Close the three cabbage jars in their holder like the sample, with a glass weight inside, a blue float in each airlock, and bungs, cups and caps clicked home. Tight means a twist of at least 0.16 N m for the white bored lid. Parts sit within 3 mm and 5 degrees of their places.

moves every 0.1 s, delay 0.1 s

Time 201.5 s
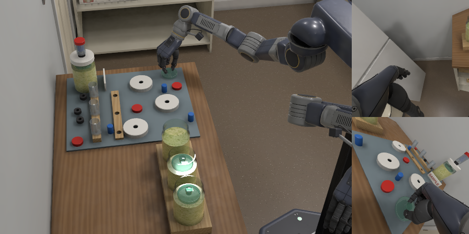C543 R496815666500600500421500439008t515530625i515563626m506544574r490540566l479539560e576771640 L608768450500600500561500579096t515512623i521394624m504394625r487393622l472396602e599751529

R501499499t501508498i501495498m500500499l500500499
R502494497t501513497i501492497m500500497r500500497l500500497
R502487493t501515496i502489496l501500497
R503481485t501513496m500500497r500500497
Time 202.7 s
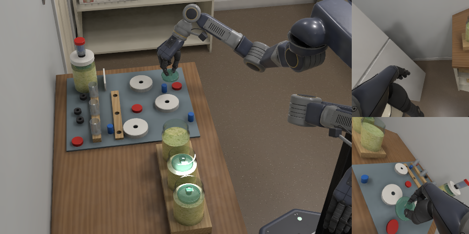C543 R498794633500600501421500439005t515533624i516561625m507544565r490540558l479540552e581780637 L608768450500600500561500579096t515512623i521394624m504394625r487393622l472396602e599751529

R504479452e494501496
R504480452m500501499r500501499l500501499e491500495
R504481452
R504482451
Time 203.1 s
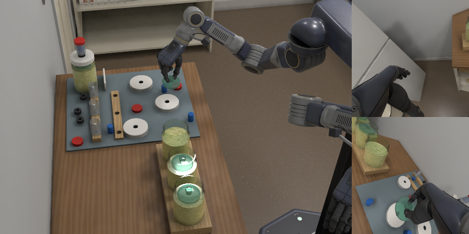C543 R499785612500600500421500439005t515533624i516561625m507545563r490541557l478541552e579781635 L608768450500600500561500579096t515512623i521394624m504394625r487393622l472396602e599751529

R504482451r499501499
R504483451
R504484451e480492492
R504485451e478490492
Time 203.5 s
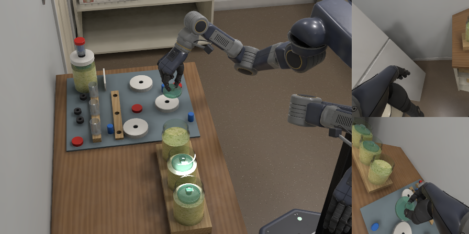C543 R500778590500600500421500439005t515533624i516561625m507545563r490542556l478541551e571780631 L608768450500600500561500579096t515512623i521394624m504394625r487393622l472396602e599751529

R504485450e476490489
R505486450
R504488450
R504491450
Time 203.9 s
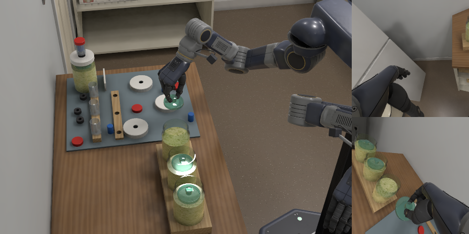C543 R501773568500600500421500439005t515533624i516561625m507545563r490542556l478541551e561775626 L608768450500600500561500579096t515512623i521394624m504394625r487393622l472396602e599751529

R504493452
R504497460
R503502469e488496486
R503505481e495499493
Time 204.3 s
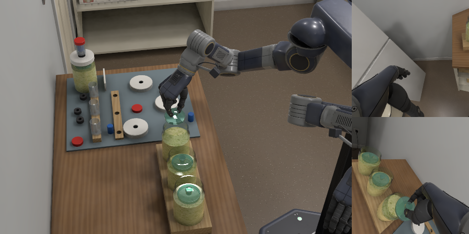C543 R502771549500600500421500439005t515533624i516561625m507545563r490542556l478541551e551771617 L608768450500600500561500579096t515512623i521394624m504394625r487393622l472396602e599751529

R502506492
R502504497
R502501498
hold
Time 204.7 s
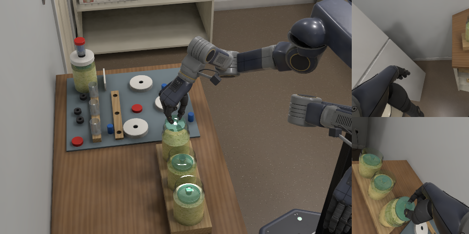C543 R502774545500600500421500439005t515533624i516561625m507545563r490542556l478541551e550772615 L608768450500600500561500579096t515512623i521394624m504394625r487393622l472396602e599751529

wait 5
R502499500
hold
hold
R502503501
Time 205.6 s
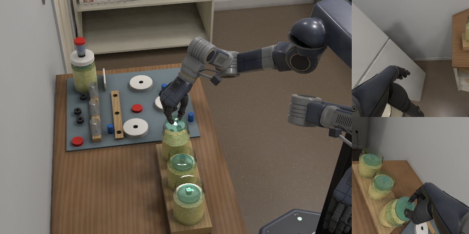C543 R502774545500600500421500439005t515533624i516561625m507545563r490542556l478541551e550772615 L608768450500600500561500579096t515512623i521394624m504394625r487393622l472396602e599751529

R502507502
R502510501
R502513500
R502516500
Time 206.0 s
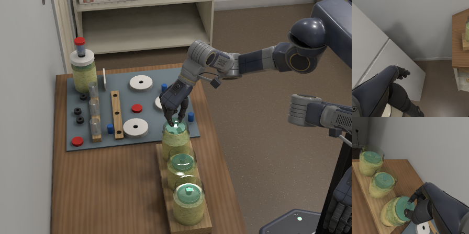C543 R503778546500600500421500439005t515533624i516561625m507545563r490542556l478541551e552774615 L608768450500600500561500579096t515512623i521394624m504394625r487393622l472396602e599751529

R502517500
R501514500
R501511499
R502508499
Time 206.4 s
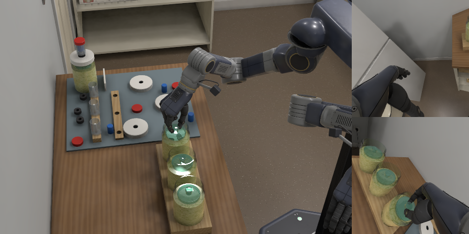C543 R503785546500600500421500439005t515533624i516561625m507545563r490542556l478541551e555779615 L608768450500600500561500579096t515512623i521394624m504394625r487393622l472396602e599751529

R502504500
hold
hold
hold
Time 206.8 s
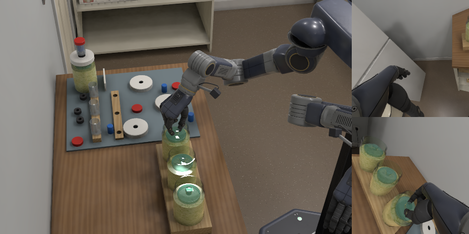C543 R503787546500600500421500439005t515533624i516561625m507545563r490542556l478541551e557781615 L608768450500600500561500579096t515512623i521394624m504394625r487393622l472396602e599751529

R501500499t501506498i501494498
Rt499500500i500499500
Rt500499500i500502500
Rt500498500i500503500
Rt501497500i500504500
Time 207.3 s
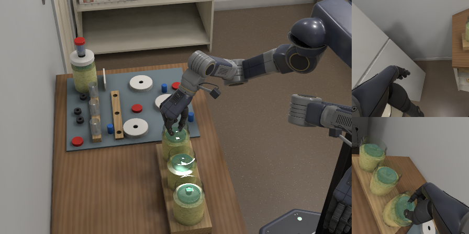C543 R503787546500600500421500439008t515531625i515563625m507545563r490542556l478541551e557781615 L608768450500600500561500579096t515512623i521394624m504394625r487393622l472396602e599751529

Rt500495500i499505500m500500502r500499502l500499502
Rt500494500i499506500m500498506r501497503l501497503
Rt500495500m500499504r500499506l501498505
Rt500495500i500504500m500498505r500500504l500499503
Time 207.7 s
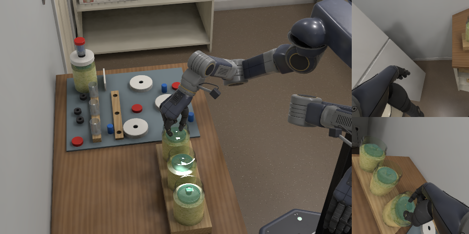C543 R503787545500600500421500439013t515528624i515567625m507544567r490540559l479539553e557781615 L608768450500600500561500579096t515512623i521394624m504394625r487393622l472396602e599751529

Rm500498504r500499503l500500502
Rt500494500r500500502l500500502
R501498499t499493501m500500502r500500502
R501495499t499492501i499505501m500501502r500500502l501500502
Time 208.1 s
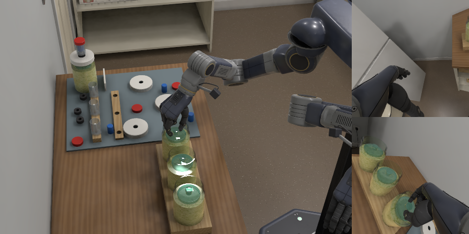C543 R503787546500600500421500439011t516529623i515567625m507542571r490540563l478539557e557781615 L608768450500600500561500579096t515512623i521394624m504394625r487393622l472396602e599751529

R502489499t499492501r500500502l501500502
R502483499t499493501i499505501r500500502
R501477500t500499500m499501501e488484501
R500477501t500503500i500498500m499501501e489483502
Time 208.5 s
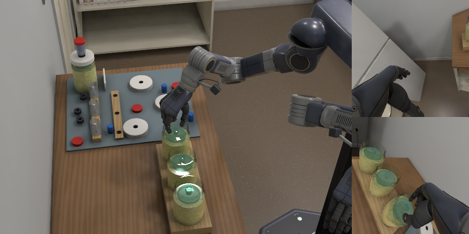C543 R503782545500600500421500439022t514521625i515572626m507543573r490540566l479539559e554779615 L608768450500600500561500579096t515512623i521394624m504394625r487393622l472396602e599751529

R497480504500498500500t500505500i500496500
R491487511500494500500
R483495519500490500500t500502500m500500501
R476505526500487500500
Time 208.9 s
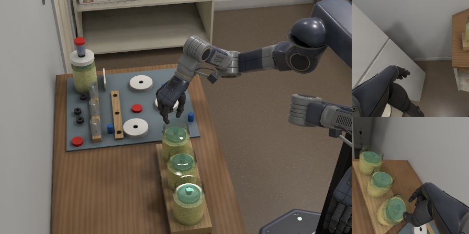C543 R499774549500600500425500434016t515525625i515569626m506543574r490540566l479539559e551772616 L608768450500600500561500579096t515512623i521394624m504394625r487393622l472396602e599751530

R471514531500485501500
R468521534500484501500
R469525533500483500500
R470528532500483500500e497494502
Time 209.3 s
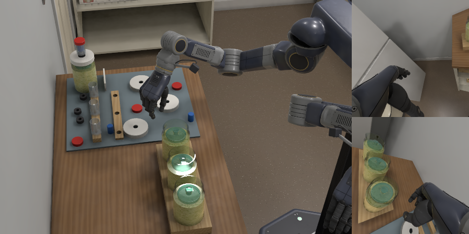C543 R486782563500600500442500419015t515526625i515569626m506543574r490540566l479539559e553773619 L608768450500600500561500579096t515512623i521394624m504394625r487393622l472396602e599751530

R471530531500484501500e494492500
R473532530500485501500e491491495
R475534527500486501500
R479534523501489501500
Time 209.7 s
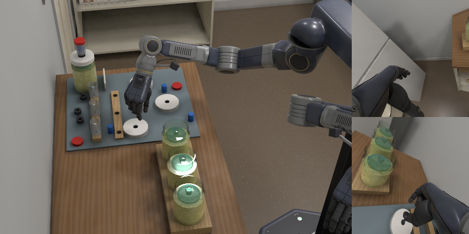C543 R473796576501600499463500407015t515526625i515569626m506543574r490540566l479539559e550769618 L608768450500600500561500579096t515512623i521394624m504394625r487393622l472396602e599751529

R485531517501492501500
R491525510500495501500
R497516505500497501500
R500508502
